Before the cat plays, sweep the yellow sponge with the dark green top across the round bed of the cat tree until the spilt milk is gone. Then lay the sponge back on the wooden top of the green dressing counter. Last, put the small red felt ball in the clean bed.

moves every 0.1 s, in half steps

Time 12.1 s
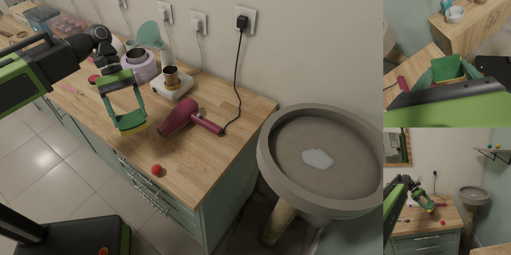C550 R443635369526574438408500461079e409586392

hold
hold
R517500500500496500500
R538498498500490500500
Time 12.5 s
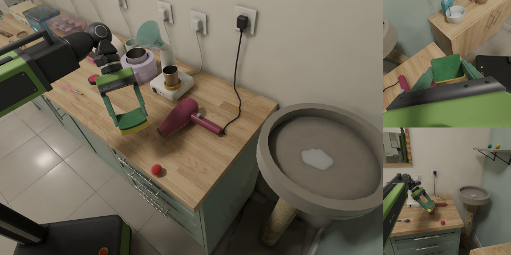C550 R444635370527574439408500460079e409585392

R571498496500482500500
R600500495500474500500
R621498494500468500500
R630498492500464500500
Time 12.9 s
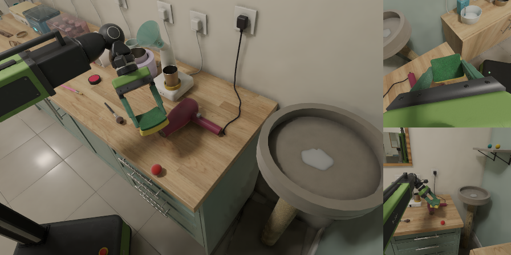C550 R462635369536574443416499446079e418585390

R633498493502462499500
R634498495502462499500
R634498495500462497500
R634498495500462497500
